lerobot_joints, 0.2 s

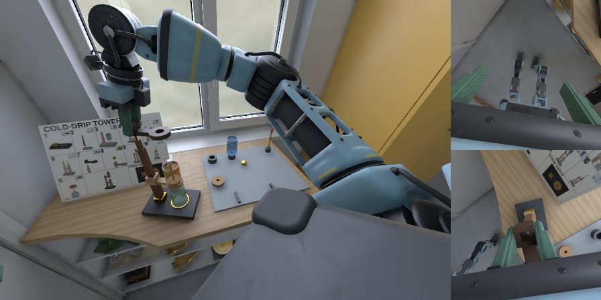R joints 137 33 -88 81 -77 92 14, 584 -165 330, 21 16 -97, 59 -81 0, 26. L joints 130 27 -62 114 -62 115 -84, 350 105 352, 0 0 -100, 0 -100 0, 110. Torso joints 423. Base. Head -48 36. Camera 164 -65 517, 54 -60 -59, -74 -67 0
{"right_j1.pos": 136.6, "right_j2.pos": 32.6, "right_j3.pos": -87.8, "right_j4.pos": 80.7, "right_j5.pos": -77.2, "right_j6.pos": 91.8, "right_j7.pos": 13.9, "right_grip.pos": 24, "left_j1.pos": 129.9, "left_j2.pos": 27.1, "left_j3.pos": -62.1, "left_j4.pos": 113.7, "left_j5.pos": -61.6, "left_j6.pos": 114.5, "left_j7.pos": -83.8, "left_grip.pos": 100, "t1.pos": 422.6, "forward.pos": 0.0, "left.pos": 0.0, "turn_left.pos": 0.0, "pan.pos": -48.1, "tilt.pos": 36.0}

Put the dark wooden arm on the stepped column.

{"right_j1.pos": 136.2, "right_j2.pos": 32.8, "right_j3.pos": -87.9, "right_j4.pos": 81.1, "right_j5.pos": -77.5, "right_j6.pos": 91.5, "right_j7.pos": 14.1, "right_grip.pos": 0, "left_j1.pos": 129.9, "left_j2.pos": 27.1, "left_j3.pos": -62.2, "left_j4.pos": 113.7, "left_j5.pos": -61.6, "left_j6.pos": 114.5, "left_j7.pos": -83.8, "left_grip.pos": 100, "t1.pos": 422.6, "forward.pos": 0.1, "left.pos": 0.2, "turn_left.pos": 0.0, "pan.pos": -48.1, "tilt.pos": 36.0}
